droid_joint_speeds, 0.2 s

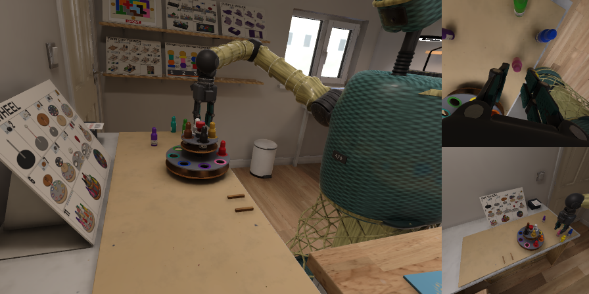R joints 145 63 42 122 -69 -82 -47, 588 -347 994, 0 0 -100, -100 -8 0, 35. Torso joints 536. Camera 882 577 1282, -36 -86 -38, -93 35 9

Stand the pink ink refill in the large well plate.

[-0.01, 0.00, -0.01, 0.00, -0.01, 0.02, 0.00, 0.69, 0.000]
